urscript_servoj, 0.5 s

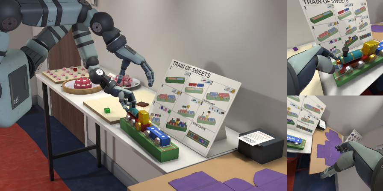R joints 152 11 48 87 55 -26 -15, 550 -88 328, 0 0 -100, 100 0 0, 81, tips 13 -10 103, 18 89 104, 3 90 105, -11 90 102. L joints 149 41 -22 131 -28 29 -6, 470 294 87, 37 -57 -73, -83 -55 1, 8, tips 12 -25 105, 13 -55 105, 5 -37 57, -8 -34 51. Torso joints 625. Base. Camera 729 -1238 685, -12 94 -33, 99 13 1
servoj([2.6502, 0.1939, 0.8462, 1.5270, 0.9522, -0.4499, -0.2532]) # right
rq_move(0) # right
set_thumb([0.013, -0.010, 0.103]) # right
set_index([0.018, 0.089, 0.104]) # right
set_middle([0.003, 0.090, 0.105]) # right
set_ring([-0.011, 0.090, 0.102]) # right
servoj([2.5925, 0.7095, -0.3856, 2.2889, -0.4888, 0.5056, -0.1057]) # left
rq_move(231) # left
set_thumb([0.012, -0.025, 0.105]) # left
set_index([0.013, -0.055, 0.105]) # left
set_middle([0.005, -0.037, 0.057]) # left
set_ring([-0.008, -0.034, 0.051]) # left
set_torso([0.625])
set_base([0.000, 0.000, 0.0000])

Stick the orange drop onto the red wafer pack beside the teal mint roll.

servoj([2.6515, 0.1937, 0.8472, 1.5282, 0.9531, -0.4500, -0.2521]) # right
servoj([2.6164, 0.7313, -0.4304, 2.2930, -0.5112, 0.4839, -0.1435]) # left
rq_move(204) # left
set_thumb([0.012, -0.020, 0.105]) # left
set_index([0.013, -0.060, 0.105]) # left
set_middle([0.005, -0.037, 0.058]) # left
set_ring([-0.008, -0.034, 0.052]) # left
set_base([0.000, 0.000, -0.0005])
